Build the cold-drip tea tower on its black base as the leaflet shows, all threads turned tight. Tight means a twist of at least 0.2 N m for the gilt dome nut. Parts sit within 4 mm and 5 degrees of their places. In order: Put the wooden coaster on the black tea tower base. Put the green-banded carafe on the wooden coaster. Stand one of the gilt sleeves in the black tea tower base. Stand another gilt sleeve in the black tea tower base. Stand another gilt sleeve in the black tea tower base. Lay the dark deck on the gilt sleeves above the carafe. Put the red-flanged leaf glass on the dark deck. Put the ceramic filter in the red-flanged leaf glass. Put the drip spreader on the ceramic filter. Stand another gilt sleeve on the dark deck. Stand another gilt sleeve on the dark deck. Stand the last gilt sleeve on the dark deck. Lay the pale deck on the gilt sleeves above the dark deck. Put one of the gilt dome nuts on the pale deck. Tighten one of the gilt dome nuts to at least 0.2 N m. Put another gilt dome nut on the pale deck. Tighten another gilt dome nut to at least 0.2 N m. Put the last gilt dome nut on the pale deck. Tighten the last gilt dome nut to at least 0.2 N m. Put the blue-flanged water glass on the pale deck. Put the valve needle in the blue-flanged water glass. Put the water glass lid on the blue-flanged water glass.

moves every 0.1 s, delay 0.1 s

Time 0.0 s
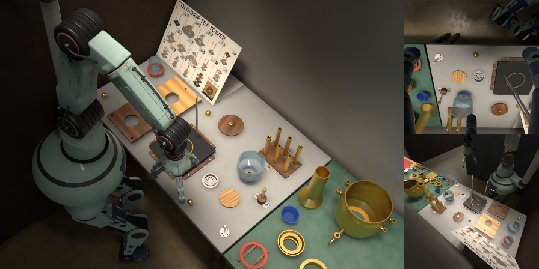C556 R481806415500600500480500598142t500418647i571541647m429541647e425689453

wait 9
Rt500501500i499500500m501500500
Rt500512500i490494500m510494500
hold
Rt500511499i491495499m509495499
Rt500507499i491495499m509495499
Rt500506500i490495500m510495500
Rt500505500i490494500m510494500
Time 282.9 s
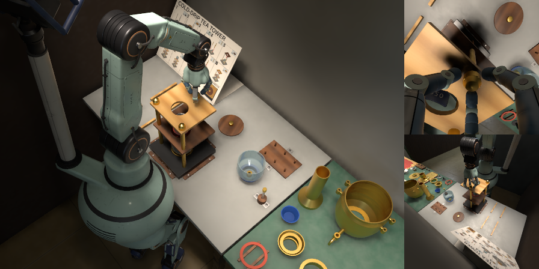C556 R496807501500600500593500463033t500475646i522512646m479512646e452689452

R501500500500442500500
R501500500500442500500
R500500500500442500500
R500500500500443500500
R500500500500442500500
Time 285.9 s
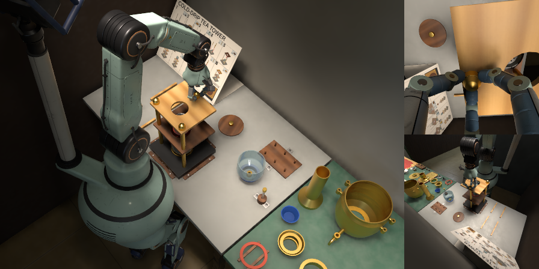C556 R496807502500600500401500512020t500481646i516509646m485509646e452689452

R500499500500559500500
R500499500500559500500
R500499500500559500500
R500499500500559500500
R500499500500559500500
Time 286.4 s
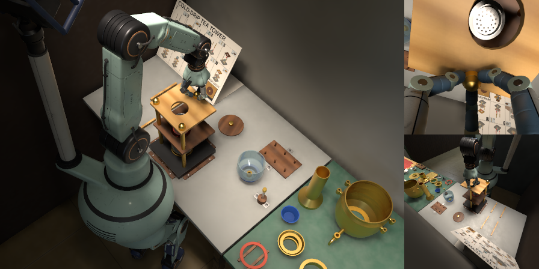C556 R496807501500600500467500595020t500482646i516509646m485509645e452689452

R500499500500559501500
R500499500501559501500
R500499500500560500500
R500499500500559500500
R500499500500559500500
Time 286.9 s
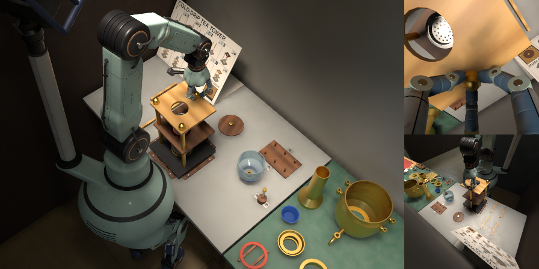C556 R496807501500600500571500570020t500482646i516509646m485509645e452689452

R500499500500559500500
R500499500500560500500
R500499500500560500500
R500499500500559500500
R500499500500559500500
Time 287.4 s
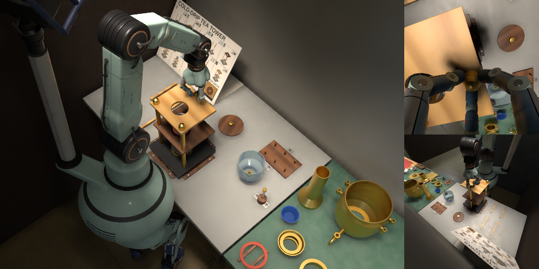C556 R496807501500600500594500467020t500482646i516509646m485509645e452689452

R500499500500560500500
R500499500500559500500
R500499500500559500500
R500499500500559500500
R500499500500559500500
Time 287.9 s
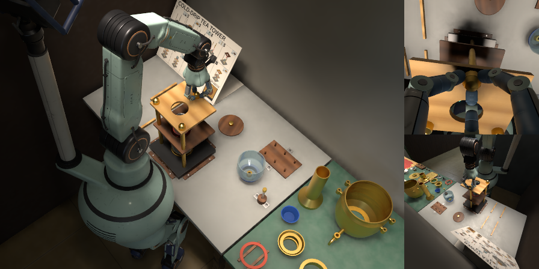C556 R496807501500600500511500401020t500482646i516509646m485509645e452689452

R500499500500556500500
R500499500500535500500
hold
R500499500500502500500t500510495i486492493m513493493
Rt500508496i489494494m510494495
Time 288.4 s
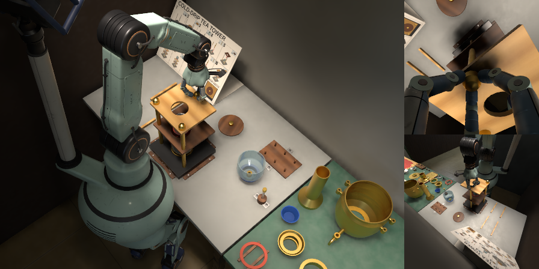C556 R496807501500600500449500414020t500482646i516509646m485509645e452689452

hold
hold
hold
R500499500500498500500t500504498i494497497m505497497
R500499500500495500500t500500501i499500500m501500500
R500499500500490500500t500498500i502501500m498501500
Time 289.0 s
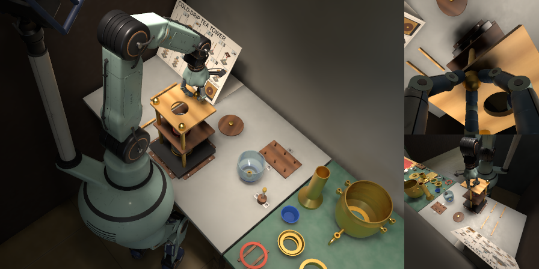C556 R496807501500600500452500412022t500481646i517509646m484509646e452689452

R500500500500483500500t500496500i504502500m497502500
R500500500500467500500t500496500m497502500
R500500500500451499500t500497500i503501500
R500500500500443499500t500498500i502501500m497502500
R500500499500442500500t500498500i502501500
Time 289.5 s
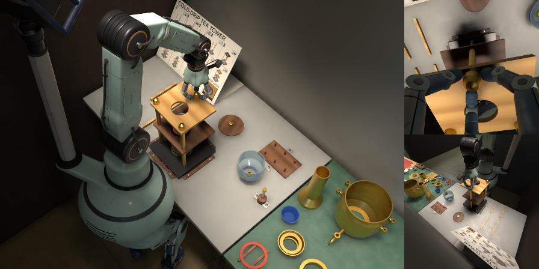C556 R496807502500600500521500402031t500476646i521511646m480512646e452689452

R500500500500443500500m498501500
R501500500500442500500t500498501i501501501
R500500500500442500500m499501501
R500500500500441500500
R500500500500442500500
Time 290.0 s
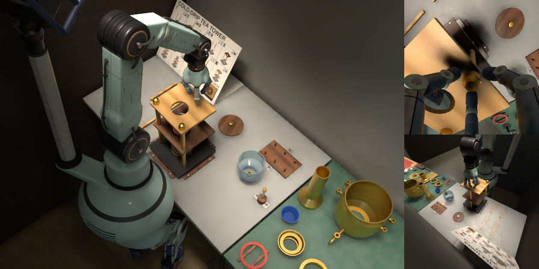C556 R496807501500600500597500474036t500474647i522513647m478513647e452689452

R500500500500443500500
R500500500500442499500
R500500500500442499500
R500500500500442500500
R500500500500442500500
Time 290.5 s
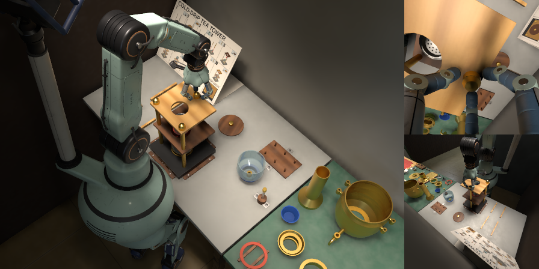C556 R496807501500600500567500574036t500474647i522513647m478513647e452689452

R500500500500442500500
R500500500500442500500
R500500500500443500500
R500500500500443499500
R500500500500442499500
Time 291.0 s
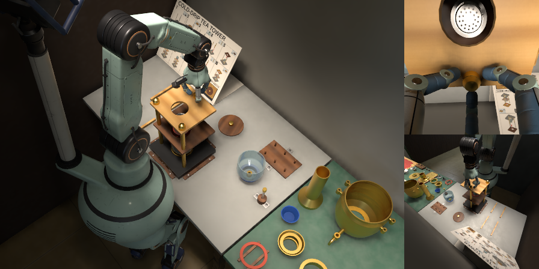C556 R496807501500600501465499594036t500474647i522513647m478513647e452689451

R500500500500442500500
R500500500499443500500
R500500500500442499500
R500500500500442499500
R500500500500442500500
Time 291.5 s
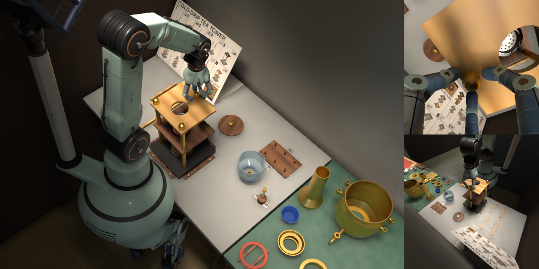C556 R496807501500600500401500510036t500474647i522513647m478513647e452689452

R500500500500443500500
R500500500500446500500
R500500500500466500500
hold
hold
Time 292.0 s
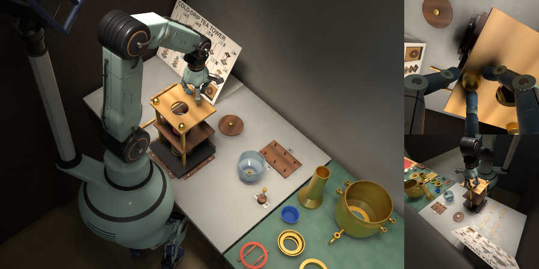C556 R496807501500600500419500441036t500474647i522513647m478513647e452689452

R500500500500500500500
hold
Rt500506500i495497500m505497500
R500500500500503500500
R500500500500506499500t500506500i495497500m505497500
R500500500500509499500t500503499i497498499m503498499
R500500500500514500500t500507497i490495496m509494496
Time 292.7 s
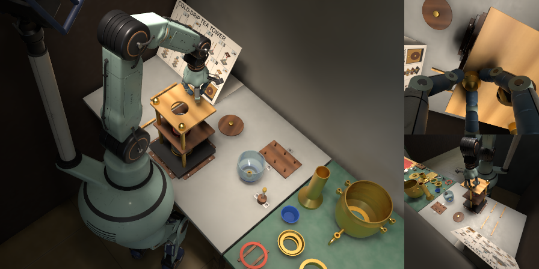C556 R496807501501600500415500448025t500480647i518510647m482511647e452689452

R500500500500526501500t500511495i485492492m514491492
R500500500500539500500t500509496i488494494m511493494
R500499500500550500500t500510496i488493494m512492494
R500499500501557500500t500511495i486492493m513491493
R501500500500558500500t500513494i484491491m515490491
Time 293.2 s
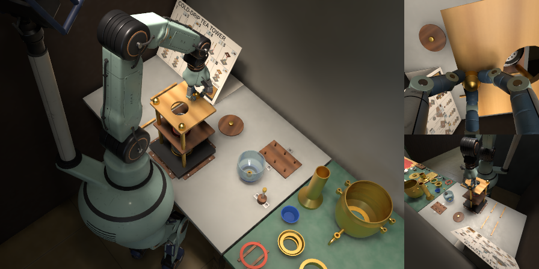C556 R496807501500600500403500523020t500482646i516509646m485510646e452689452

R500499500500559500500t500514493i482490490m517488490
R500499500500559500500m516488490
R500500500500559500500i483490490
R500499500500560501500
R500499500501560501500
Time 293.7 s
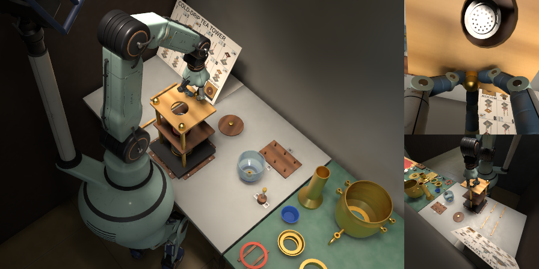C556 R496807501500600500478500598020t500482646i515509646m485510646e452689452

R500499499501559500500
R500499499500559500500
R500500500500559500500
R500499500500559500500
R500499499500559500500
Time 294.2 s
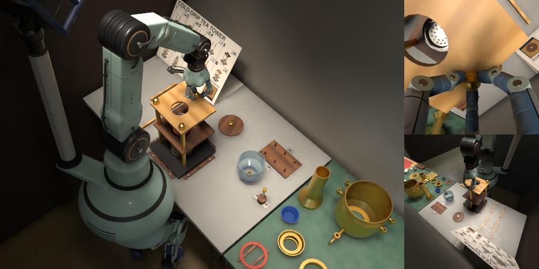C556 R496807501500600500579500562020t500482646i515509646m485510646e452689452

R500500500500559501500
R500499500501559500500
R500499500501559500500
R499499500500560500500
R500499500500559500500
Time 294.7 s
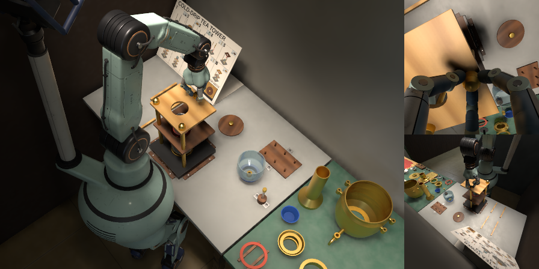C556 R496807501500600500589500455020t500482646i515509646m485510646e452689452

R500500500500558500500
R499499500500558500500
R500499500500559500500i484489490m516487490
R500500500500559500500
R500499500501559500500
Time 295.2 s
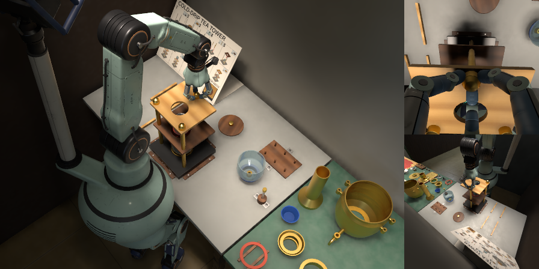C556 R496807501500600500499500400020t500482646i515509646m485509646e452689452

R500499501501555500500
R500499501500534500500
R500499500500512500500
hold
hold
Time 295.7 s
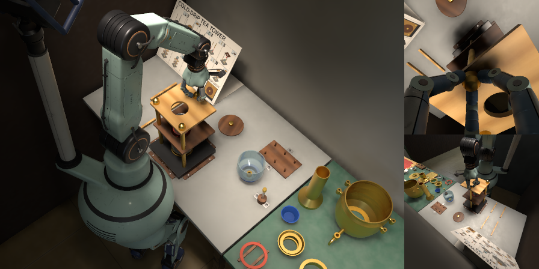C556 R496807501500600501448501415020t500482646i515509646m485509646e452689452

R500499501499497500500t500507497i492494496m508493496
R500499501499495500500t500501500i499500500m501500500
R500499500500490500500t500498500i502501500m498501500
R500500500501483500500t500496500i504501500m497502500
R500500500500467500500t500495499i504501499m496502499
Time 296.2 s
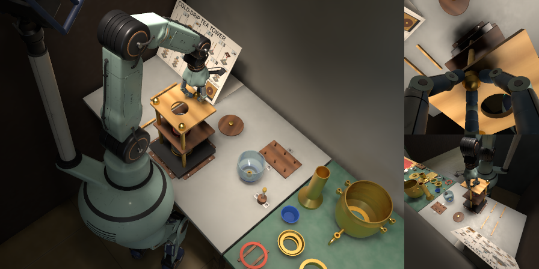C556 R496807501500600500463500407025t500479646i518511647m483510646e452689452

R500500500500452500500m497502500
R500500500500445500500t500498500i502501500
R500500500500443500500t500499501i502501501m498501501
R500500500500443500500t500499501
R500500500500443500500i501501500
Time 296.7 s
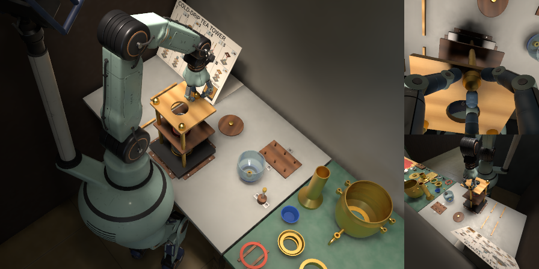C556 R496807501500600500558500418033t500475646i521512647m479512647e452689452

R500500500500443499500i501501500m499500500
R500500500500444499500
R500500500500443500500
R500500500500444500500
R500500500500443500500
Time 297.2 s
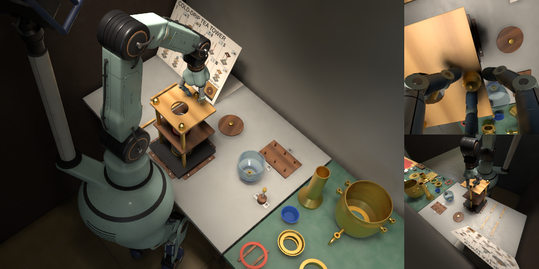C556 R496807501500600500599500513034t500475647i522513646m478512647e452689452

R500500500499443500500
R500500500499443500500
R500500500500443500500
R500500500500444500500
R500500500500444500500
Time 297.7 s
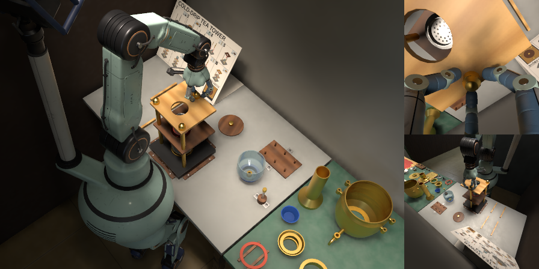C556 R496807501500600500536500593034t500475647i522513646m478512647e452689452

R500500500500443500500
R500500500500443499500
R500500500500444499500
R500500500500443500500
R500500500500444500500
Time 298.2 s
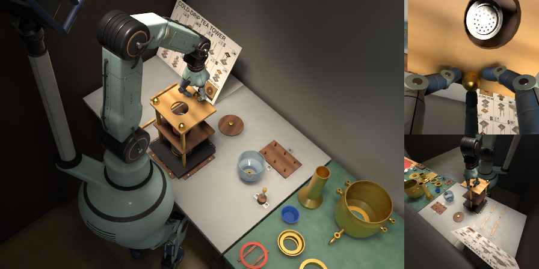C556 R496807501500600500435500576034t500475647i522513646m478512647e452689452

R500500500500443500500
R500500500500443499500
R500500500500444499500
R500499500500444500500
R500500500500447500500
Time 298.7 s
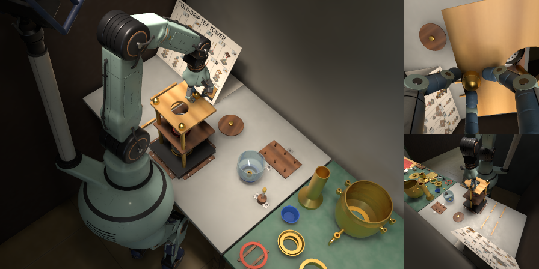C556 R496807501500600500402500479034t500475647i522513646m478512647e452689452

R500500500500467500500
R500500500500488500500
hold
hold
R500500500500504499500t500505500i496498500m504497500
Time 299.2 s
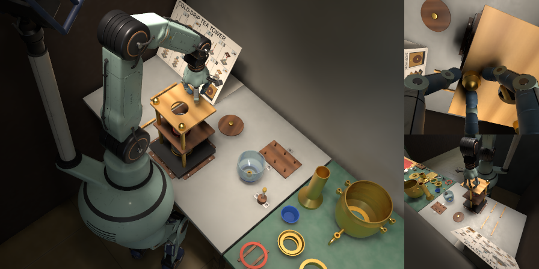C556 R496807501500600500413500451034t500475647i522513646m478512647e452689452

R500500500500507499500
R500500500500509500500t500505500i496498500m505497500
R500500500500514500500t500505500i496497500m505498500
R500500500500526500500i496497500m504498500
R500500500500539501500t500505498i493496497m507496497
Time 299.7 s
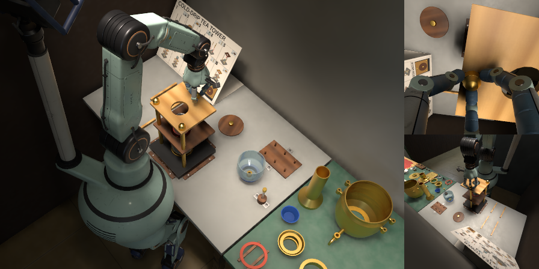C556 R496807501501600500403501476023t500481647i518510647m483511647e452689452

R500500500500548501500t500515492i481490489m519487488
R500500500500553500500t500522487i474486481m527483480
R500500500500554500500t500519489i477488485m523484483
R500499500500555500500i477487485
R500499500500555500500t500521488i475486483m525482481
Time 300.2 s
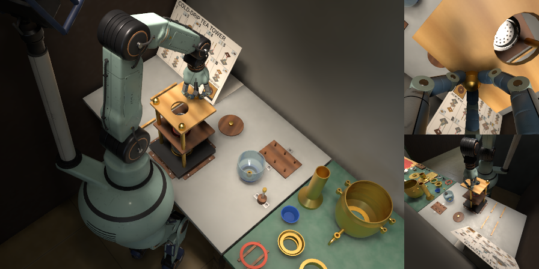C556 R496807501500600500426500567019t500482646i515509645m486510646e452689452

R500499500500556500500t500523486i473484480m527481478
R500499500500555501500t500524486i472483479m528480477
R500499500501555501500
R500499500501555500500t500525485i472483478
R500499500500556500500i471483478
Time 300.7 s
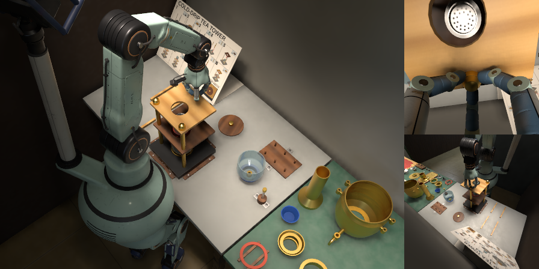C556 R496808501500600500521500598019t500483646i515509645m486510646e452689452

R500499500500555500500m528479476
R500499500500555500500
R500499500501555500500
R500499500501554500500
R500499500500548500500
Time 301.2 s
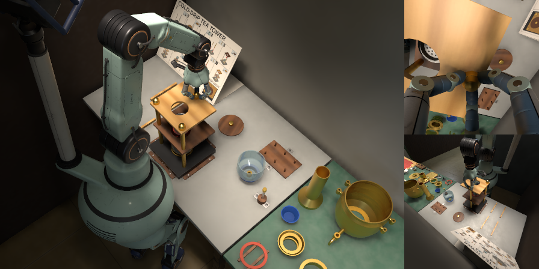C556 R496808501500600500595500532019t500482646i515509645m486509646e452689452

R500499500500542500500
R500499500500536500500
R500499500501531500500
R500499500501526500500i472483479m527478477
R500499500500523500500
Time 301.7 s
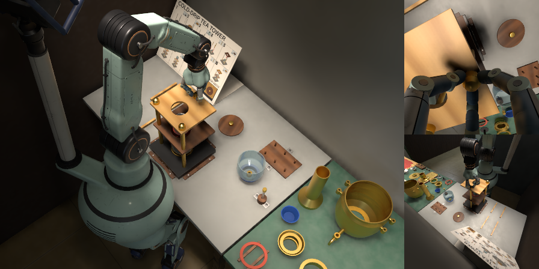C556 R496808501500600500594500467019t500482646i515509645m486510646e452689452

R500499500500521500500
R500499500500519500500
R500499500500518500500
R500499501500516500500i471485479m526476477
R500499501500511500500
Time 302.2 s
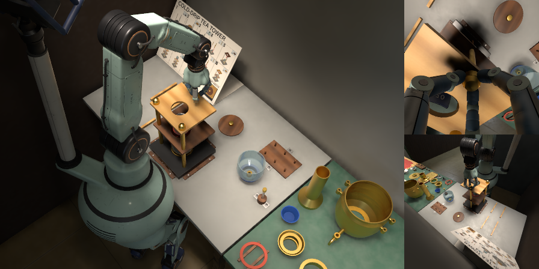C556 R496808501500600500577500437019t500482646i516508645m486510646e452689452

R500499501500508500500
R501499501500506500500
R501499501500505500500
R501499501500506499500
R501499501500506499500i470486479m525475476
